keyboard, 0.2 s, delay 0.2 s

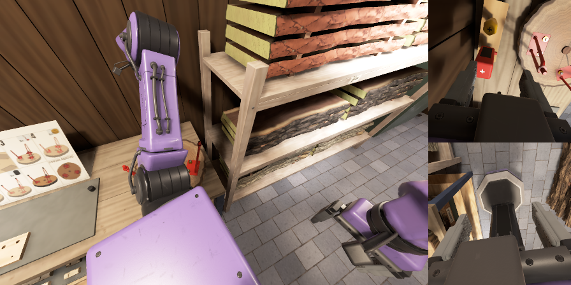R 283 388 47, 0 100 0, 53 0 -85, 94. L -305 366 621, 1 100 0, 38 0 -92, 66. Base. Head 58 49. Camera 665, 0 75 66, 100 0 0

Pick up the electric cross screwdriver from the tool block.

L> a4 f13 w2
